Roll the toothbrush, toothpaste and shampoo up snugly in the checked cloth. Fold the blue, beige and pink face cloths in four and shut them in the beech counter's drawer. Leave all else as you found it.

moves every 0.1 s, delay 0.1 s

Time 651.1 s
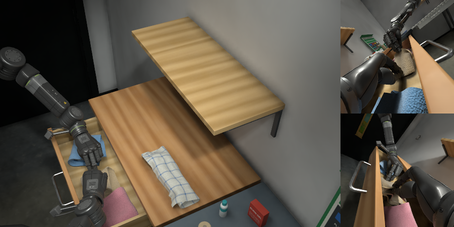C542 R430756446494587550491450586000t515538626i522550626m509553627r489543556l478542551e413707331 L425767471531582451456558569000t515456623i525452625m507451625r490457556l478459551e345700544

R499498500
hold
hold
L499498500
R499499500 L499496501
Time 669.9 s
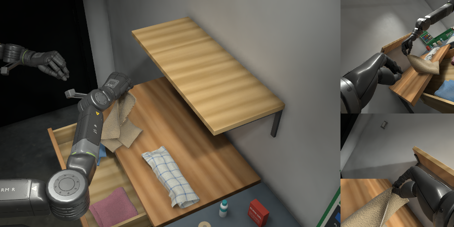C542 R454705509520582553529443577000t514538626i522550625m509553627r489543556l478542551e434684386 L396711537572565476439576521000t515458623i524450625m506450625r490458560l478460554e273678554

R501509509498495500500
R501509509498495501500
R501509508499495501500
R501506506499496500500
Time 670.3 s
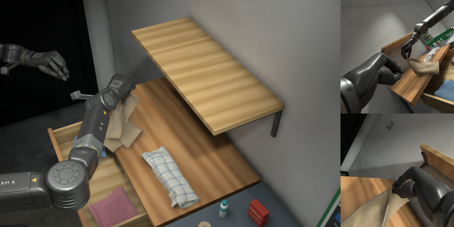C542 R454710514515584552524446580000t514538626i522550625m509553627r489543556l478542551e434681391 L396711537572565476439576521000t515457623i524450625m506450625r490458560l478460554e273678554

R501505505499497500500
R501502503
R500502501500499500500
R500500500500499500500
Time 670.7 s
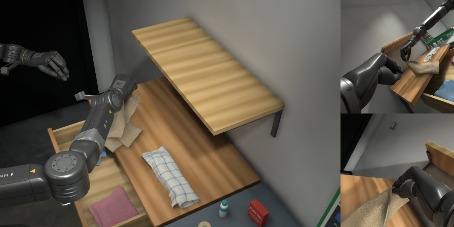C542 R455713516513585552521447582000t514538626i522550625m509553627r489543556l478542551e433677394 L396711537572565476439576521000t515458623i524450625m506450625r490458560l478460554e273678554

hold
hold
R499499498
hold
hold
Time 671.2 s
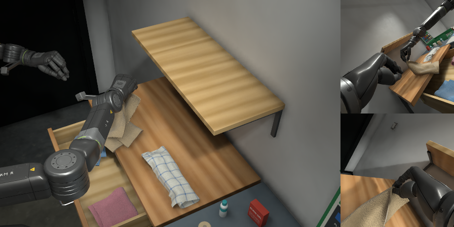C542 R455713517512585552520447582000t514538626i522550625m509553627r489543556l478542551e433677395 L396711537572565475439576521000t515458623i524450625m506450625r490458560l478460554e273678554

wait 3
R499499500
R498500502499499500500e499492507
R497502504498497500500e498488511
R497503506498497500500e496488511
R497505508498497500500e496496514
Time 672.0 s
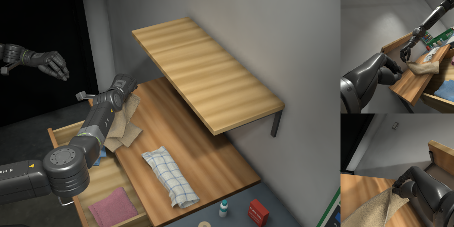C542 R454714518511585551518448583000t514538626i522550625m509553627r489543556l478542551e433674397 L396711537572565475439576521000t515458623i524450625m506450625r490458560l478460554e273678554

R497505509498496500500e496505514
R497507510498495500500e496515514
R496505511498495500500e495519514
R495507510498495501500e494520515
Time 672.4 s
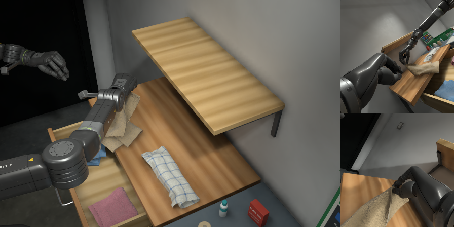C542 R453717522508587549514451586000t514538626i522550625m509553627r489543556l478542551e431675402 L396711537572565476439576521000t515457623i524450625m506450625r490458560l478460554e273678554

R496506510498495500500
R497507509498495500500
R496508509498495500500
R496507509498495500500 Lt501499499
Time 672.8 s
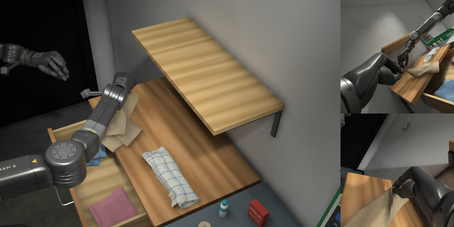C542 R452720527504589546508454588000t514538626i522550625m509553627r489543556l478542551e428683409 L396711537572565476439576521000t515457623i524450625m506450625r490458560l478460554e273677554

R496507509498495500500
R496507508497495500500
R496507508497494500500
R496507509498494499500
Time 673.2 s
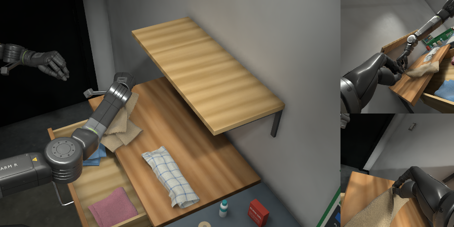C542 R450724531500590543501457590000t514538626i522550625m509552627r489543556l478542551e424688416 L396711537572565476439576521000t515458623i524450625m506450625r490458560l478460554e273677554

R496508508498494499500
R497507508498495499500
R496507507498495500500
R495506505498496500500
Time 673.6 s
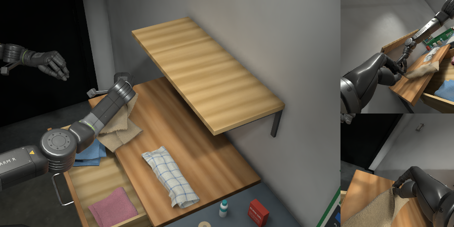C542 R449728535497592540493460592000t515538626i522550625m509552627r489543556l478542551e417689426 L396711537572565476439576521000t515458623i524450625m506450625r490458560l478460554e273677554

R495505503499497500500
R497502500500498500500
R497500498
hold
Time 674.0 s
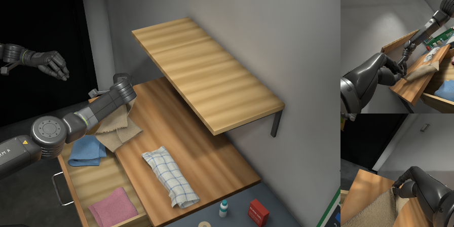C542 R447731537495592538488462592000t515538626i522549625m509552627r489543556l478542551e409687436 L396711537572565476439576521000t515458623i524450625m506450625r490458560l478460554e273677554

hold
R499499498
L499499499
hold
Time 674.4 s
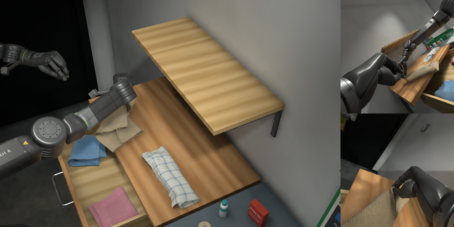C542 R447731537495592538488462592000t515538626i522549625m509552627r489543556l478542551e410688435 L396711537572565475439576521000t515458623i524450625m506450625r490458560l478460554e273677554

hold
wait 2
Rt503526489e490495511 Lt501498499
Rt502514495i501499500m498498497r500499502l500499501
R497498498499499500500t501490499i503519502m498516499r500499503l501499502e498498503
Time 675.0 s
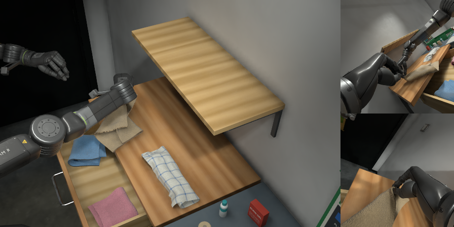C542 R447731537495592538488462592000t515538625i522549625m509552626r489543556l478542551e408687437 L396711537572565475439576521000t515458623i524450625m506450625r490458560l478460554e273677554

Rt501473499i502533501m500529500r500498508l501498507e505502496 Lt501498500
R499497498t501469499i501532498m499524499r500499505l501498505
R498496498t500478500i499519498m499519500l500499503e500499500
R498496498m498508499r500500502l500500502e499499500
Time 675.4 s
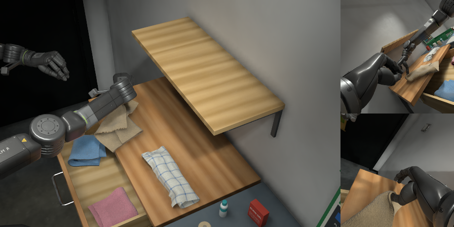C542 R447731537495593537487463592051t515514625i524581626m507578625r490541562l479539557e409687437 L396711537572565475439576521000t515458623i524450625m506450625r490458560l478460554e273678554

R498496498t500498500i500502500m499504500e500500499
R500495498r500500502e499498501
R501493498500501500500r500500502l501500501e498496502
R501489497500502500500l501500501e510500489
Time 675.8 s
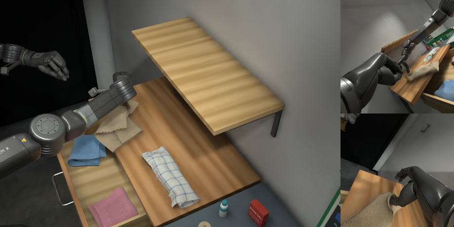C542 R447729537495593537488463592060t515509624i524584625m506584625r490541564l478539558e409686437 L396711537572565475439576521000t515458623i524450625m506450625r490458560l478460554e273678554

R499486495501504500500r500499501
R499484491502505500500
R499482489503506500500
R498481489503507500500
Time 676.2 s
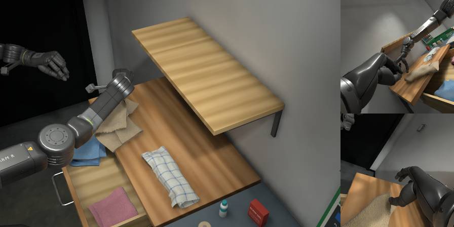C542 R448724535497592539493461592060t515509624i524585625m506584625r490540566l479539559e417687427 L396711537572565475439576521000t515458623i524450625m506450625r490458560l478460554e273678554

R498483488503508500500
R499485486503508500500
R499487482503508500500
R500487477504508500500
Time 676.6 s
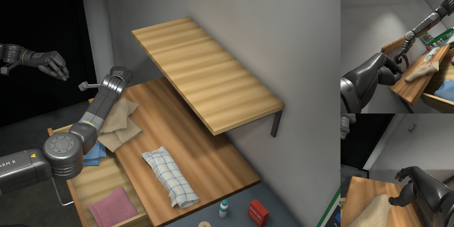C542 R448717531503591542504458590060t515509624i524585625m506584625r490540566l479539559e426683415 L396711537572565475439576521000t515458623i524450625m506450625r490458560l478460554e273678554

R501488471504509500500e514477465
R500490467504509500500e512482464
R499491466504508500500e510496463
R498492464505509500500
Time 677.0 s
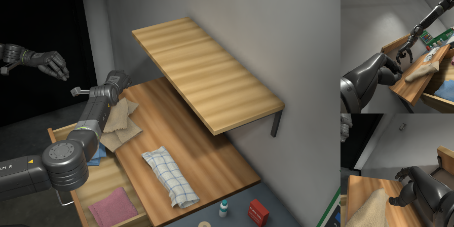C542 R448713518509588547515452587060t515509624i524585625m506584625r490540566l479539559e432673400 L396711537572565475439576521000t515458623i524450625m506450625r490458560l478460554e273678554

R499493461505510500500
R500493459505510499500
R500493459505510499500
R499495461504510499500
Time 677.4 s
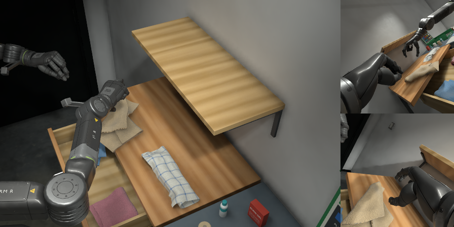C542 R448710502517584551526446580060t515509624i524585625m506584625r490540566l479539559e435682381 L396711537572565475439576521000t515458623i524450625m506450625r490458560l478460554e273677554

R498497464503510498500
R498500466503509498500
R497501467503509499500e494514473
R496502468503509499500e493512474
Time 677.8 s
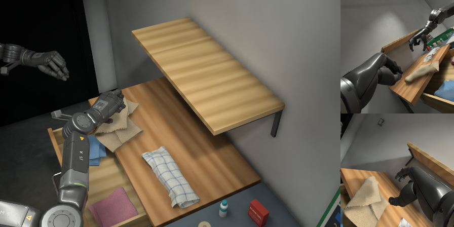C542 R448709487527581553536441572060t515509624i524585625m506584625r490540566l479539559e433692367 L396711537572565475439576521000t515458623i524450625m506450625r490458560l478460554e273677554

R496503468503509498500e492512475
R495505468503509498500
R495507468502508498500
R495508468502508499500
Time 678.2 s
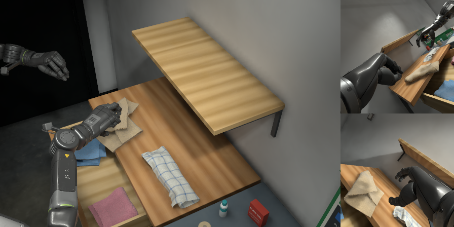C542 R446711474536578552544437564060t515509624i524585625m506584625r490540566l479539559e429697356 L396711537572565475439576521000t515458623i524450625m506450625r490458560l478460554e273678554

R494508468502509499500
R494508472502508498500
R495508477502506498500
R496507483501504499500
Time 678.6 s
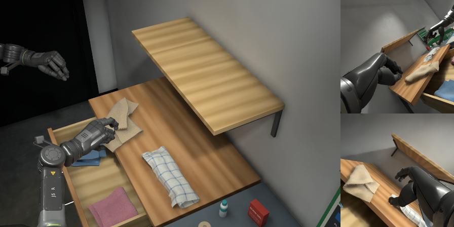C542 R444715461543575550549434557060t515509624i524585625m506584625r490540566l479539559e424702346 L396711537572565475439576521000t515458623i524450625m506450625r490458560l478460554e273678554

R497504488500503499500
R498502494
R499500498500501500500
hold
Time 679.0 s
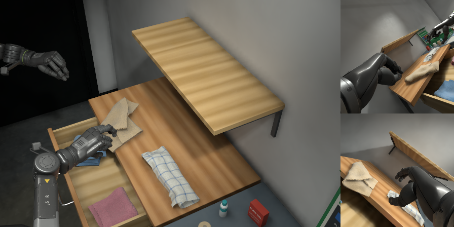C542 R444716457546574548551433554060t515509624i524585625m506584625r490540566l479539559e421704342 L396711537572565475439576521000t515458623i524450625m506450625r490458560l478460554e273678554

hold
hold
L504499501500499500500
L509500504500497501500t500506502i501494502m501493502r500500501l501500501
L516501508501495502500t500530504i504473505m502470505r500500502l501500502
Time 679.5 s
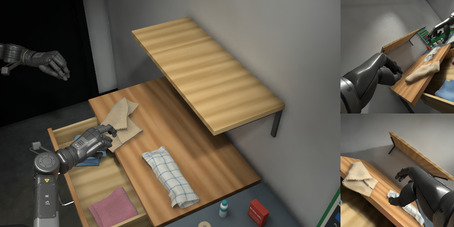C542 R443716457546574548551433554060t515509624i524585625m506584625r490540566l479539559e421704342 L397711538572565476439576520000t515458623i524450625m506450625r490458560l478460554e274678554

L523502511501494503500t500547501i501453501m501451501r500499503l500500503
L530503513501493504500t500547497i500458498m500454498r500499503l500500503
L534503514502491505500i497474496m499472496r500500502
L535503513502491506500i498483496m499488497
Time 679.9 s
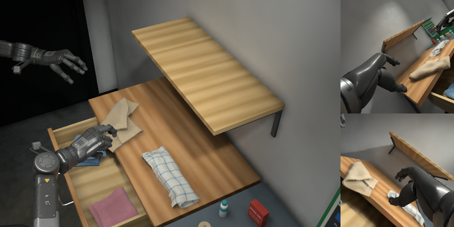C542 R444717457546575548551433554060t515509624i524585625m506584625r490540566l479539559e421704342 L408713543571569484433573515086t515505625i526407628m507401627r490458563l478460558e282678557

L533503511502492507500r500501501l500501501
L530503509502492507500t500501500
L528504506502493508500m500499500r500501501
L529505504502494509500r500501501l501500501
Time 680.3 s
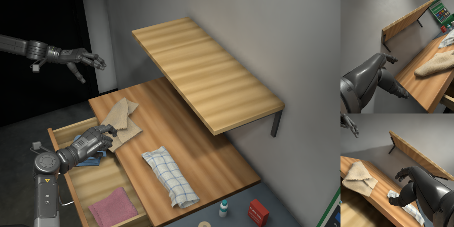C542 R444717457546575548551433554060t515509624i524585625m506584625r490540566l479539559e421704342 L422715548565576493424565508096t515513623i524396625m506394625r490459565l478461559e295678559

L530504502502494509500
L529505499502494510500r500501501
L527505496501495510500e539482495
L522504492501497511500e536480493
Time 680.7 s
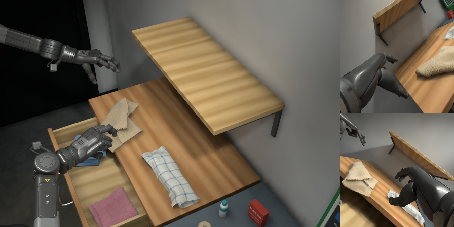C542 R444717457546575548551433554060t515509624i524585625m506584625r490540566l479539559e421704342 L434718549553585500415553503096t515512623i524396625m506393625r490460566l479461560e311671559

L518505488502498511500e535475490
L514504484502499512500e533474488
L513502482501499512500e532476486
L513504480501500513500e532482485
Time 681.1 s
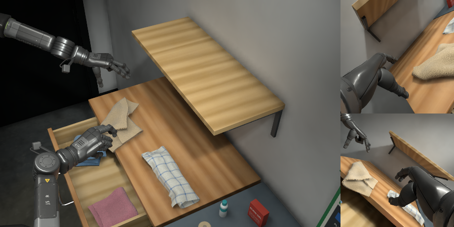C542 R444717457546575548551433554060t515509624i524585625m506584625r490540566l479539559e421704342 L441721544538593502407538502096t515512623i524396625m506393625r490460566l479461560e326661555

L515502479501501512500e531489485
L514503478501501513500e530497486
L514501477501501513500e529502486
L513500475501502513500
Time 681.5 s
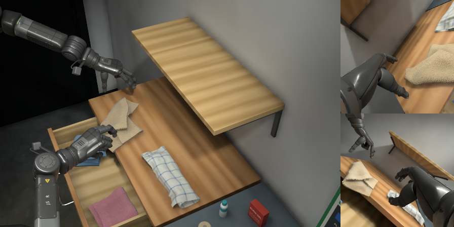C542 R444717457546575548551433554060t515509624i524585625m506584625r490540566l479539559e421704342 L447723536519598504402519503096t515512623i524396625m506393625r490460566l479461560e339656549

L510498473500503512500
L505497468500505513500
L502496465500506513500
L499495464500507513500
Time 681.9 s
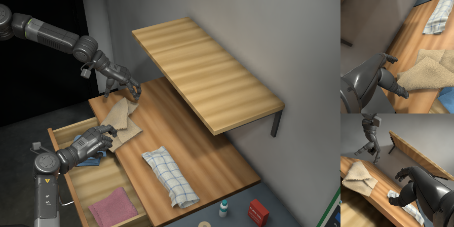C542 R444717457546574548551433554060t515509624i524585625m506584625r490540566l479539559e421704342 L450723523500600504400500509096t515512623i524396625m506393625r490460566l479461560e350656542

L497496465500507513500e520497481
L496496470499506511500e519497482
L496496476499504508500
L497498486500502506500
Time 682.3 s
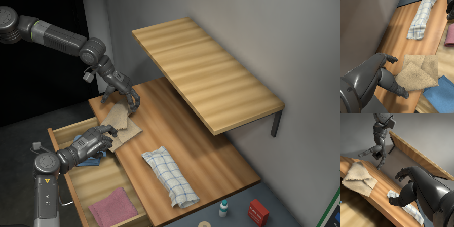C542 R444716457546574548551433554060t515509624i524585625m506584625r490540566l479539559e421704342 L449722509483598504403483518096t515512623i524396625m506393625r490460566l479461560e359655534

L498500495500501504500
R499499500 L498502499
L498504500500500501500
L498506500501500502500
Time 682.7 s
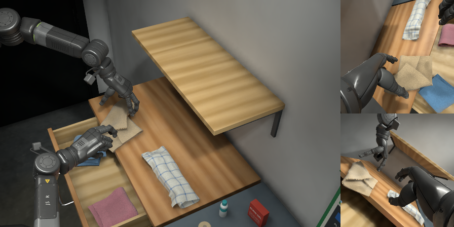C542 R444717457546574548551433554060t515509624i524585625m506584625r490540566l479539559e421704342 L448722507478598504404478519096t515512623i524396625m506393625r490460566l479461560e362655532

L499507500
L499509501500500501500
L498510501500500501500
L498512501
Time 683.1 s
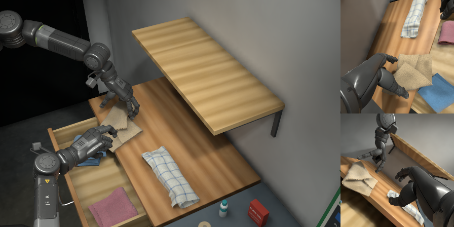C542 R444717457546574548551433554060t515509624i524585625m506584625r490540566l479539559e421704342 L448726507476597505405475519096t515512623i524396625m506393625r490460566l479461560e363657531

L499513501
L499512501500500500500
L498510500
L498507500
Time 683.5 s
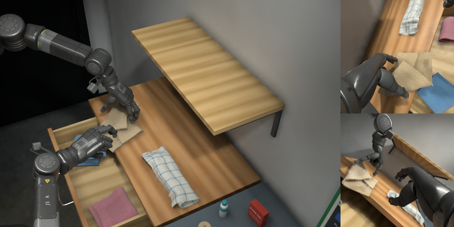C542 R444717457546574548551433554060t515509624i524585625m506584625r490540566l479539559e421704342 L448732507475597505405475519096t515512623i524396625m506393625r490460566l479461560e364660531

L498504501
L499501501
Le502498498
hold
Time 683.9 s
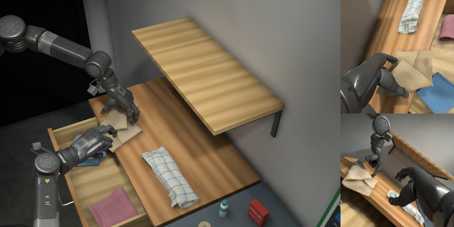C542 R444717457546574548551433554060t515509624i524585625m506584625r490540566l479539559e421704342 L447734507475597505405475519096t515512623i524396625m506393625r490460566l479461560e364661531

hold
hold
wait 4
L498499501
hold
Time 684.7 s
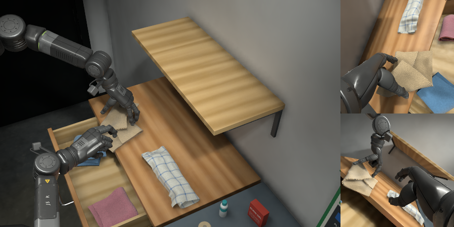C542 R444717457546574548551433554060t515509624i524585625m506584625r490540566l479539559e421704342 L447734507475597505405475519096t515512623i524396625m506393625r490460566l479461560e364660531

hold
hold
L499499500500499501500
L500498499501499503500
L500498498501498504500
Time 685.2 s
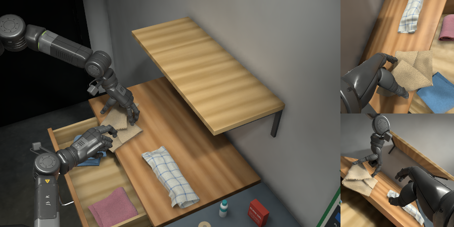C542 R444717457546574548551433554060t515509624i524585625m506584625r490540566l479539559e421704342 L447734507475597505405474519096t515512623i524396625m506393625r490460566l479461560e364660531

L501497497501498505500
L501497497501497507500
L500497496502497509500
L500497498502496509500
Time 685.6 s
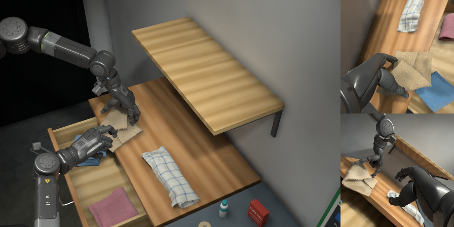C542 R444717457546574548551433554060t515509624i524585625m506584625r490540566l479539559e421704342 L448733506467594505407466515096t515512623i524396625m506393625r490460566l479461560e368661527

L499497498501496508500
L498497498501497508500
L497497499501497507500
L496498499501497507500
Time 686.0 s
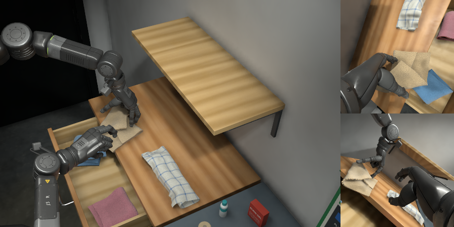C542 R444717457546574548551433554060t515509624i524585625m506584625r490540566l479539559e421704342 L447732505454589505412454510096t515512623i524396625m506393625r490460566l479461560e373662520

L495498500501497507500
L495498499501498507500
L494497499500498506500
L493498499500499505500
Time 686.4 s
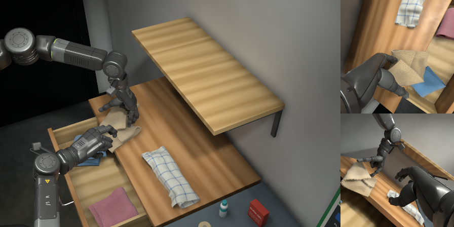C542 R444717457546574548551433554060t515509624i524585625m506584625r490540566l479539559e421704342 L446731505445584504417445505096t515512623i524396625m506393625r490460566l479461560e376664515

L493498500500500504500
L493498500500500504500
L493498501500500504500
L492498501501500503500
